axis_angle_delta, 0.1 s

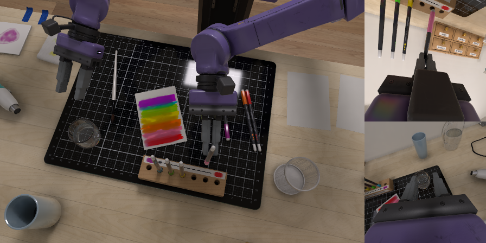R 579 -291 933, 84 -12 -53, -15 -99 0, 39. L 644 59 949, 87 18 -46, -20 98 0, 8. Base. Camera 791 46 1499, -33 -10 -94, -24 97 -2

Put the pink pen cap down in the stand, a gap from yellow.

right position: 0.0 0.0 0.0
left position: 2.8 0.6 -1.5; rotation: 0.25 -0.97 0.00 2.7; gripper: 0.0
base: 0.0 0.0 0.0
